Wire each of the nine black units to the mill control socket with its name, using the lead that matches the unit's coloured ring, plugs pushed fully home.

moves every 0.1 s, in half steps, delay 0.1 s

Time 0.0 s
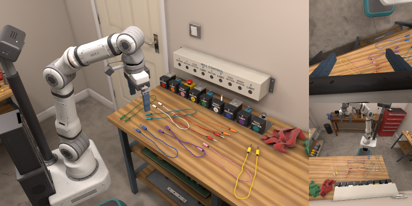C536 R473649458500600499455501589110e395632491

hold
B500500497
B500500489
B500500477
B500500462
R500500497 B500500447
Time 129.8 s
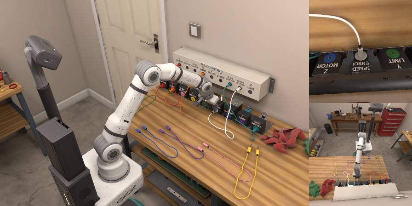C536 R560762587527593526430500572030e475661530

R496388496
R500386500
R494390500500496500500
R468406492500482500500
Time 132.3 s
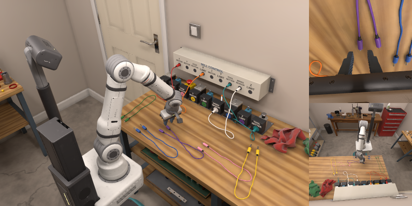C536 R494766565482593532413500450030e449644513

R498528504500504500500
R498536504
R499534501500502500500
R499530501
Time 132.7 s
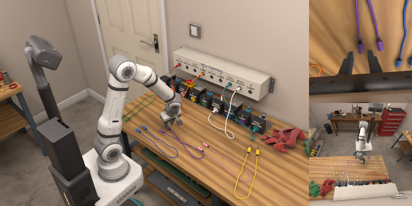C536 R494771566482593532412500452030e452645515

R500524500
R499514499
hold
hold
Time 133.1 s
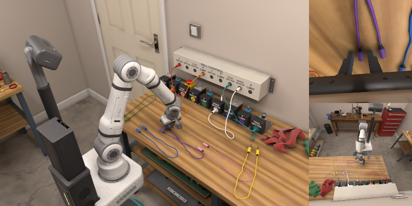C536 R494776566482593532412500452030e456647518

R501498501500500500470
hold
R500500500
hold
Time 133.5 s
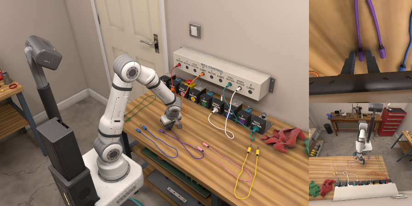C536 R494776566482593532412500452019e456647518

hold
hold
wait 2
R500476500
R500450500
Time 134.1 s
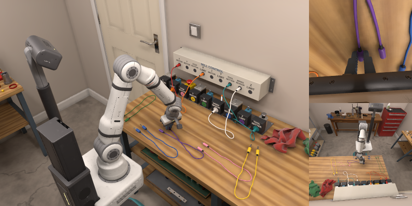C536 R494776566482593532412500452012e456647518

R499426499
R501416499
R511410497500506500500
R527414497500512500500
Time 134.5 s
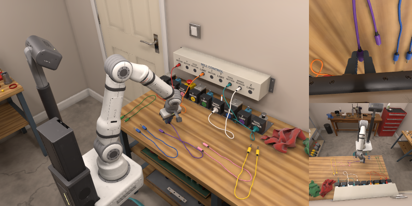C536 R494762566483593533412500452012e446643512

R554432493500522500500
R581452490499532501500
R592462487499536501500
R594466486500538500500
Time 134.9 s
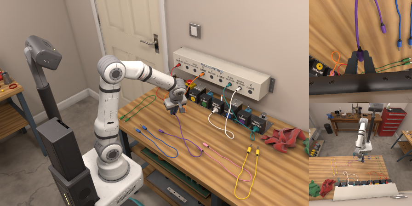C536 R505747564488593535406500467012e443641508

R592466487501538499500
R594466486500538500500
R594464486499538499500
R594464486499538499500
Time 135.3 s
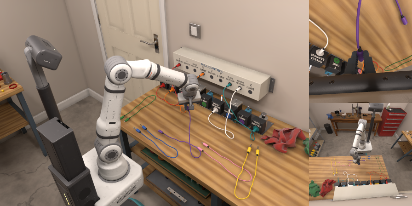C536 R525740561497593537400499494012e449643508

R592464487499538499500
R594466486500538500500
R592466484501538499500
R594468483499538499500
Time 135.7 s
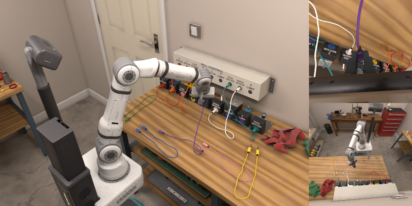C536 R545732558508593536403500522012e457646509

R595472484499538499500
R595476484499540499500
R597482483500540500500
R595492484500540500500
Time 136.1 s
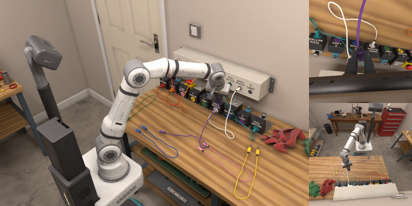C536 R566726554518593531413500549012e467650510

R587522484500536497500
R571548485500528497500
R544572491500518500500
R518590496500508500500
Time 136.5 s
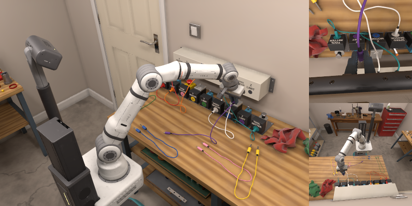C536 R584730551526593526428500570012e480658512

R501598501
R499596501
R500596500
R503592503
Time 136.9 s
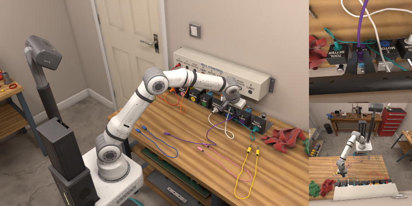C536 R586750551527593525431500572012e486663514

R507582507
R512570513
R518548519
R519526520
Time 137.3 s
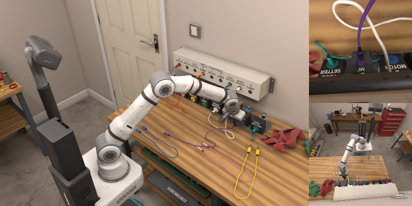C536 R588768552526593525431500572012e492670516

R512510513
hold
hold
hold
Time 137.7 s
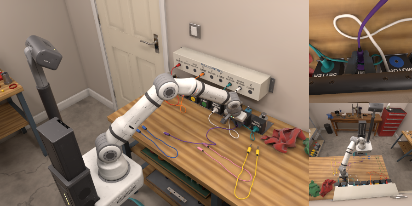C536 R590772555527593525431500572012e495674518

hold
R506500503
R510500507
R511500509
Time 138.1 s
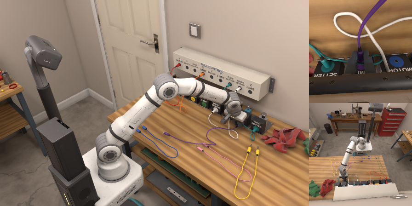C536 R591771555527593525431500572012e495674518

R510498510
R510498510
R508500509
hold
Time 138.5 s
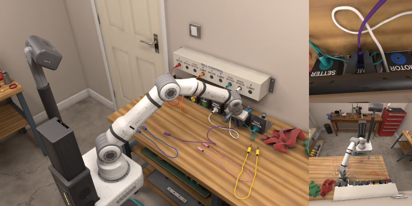C536 R593771557526593525431500572012e497676519

hold
hold
hold
R511500509
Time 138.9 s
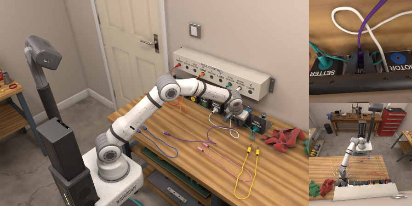C536 R593772557526593525431500572012e497677519

R515500513
R518500516
R521502519
R518502516502502496500
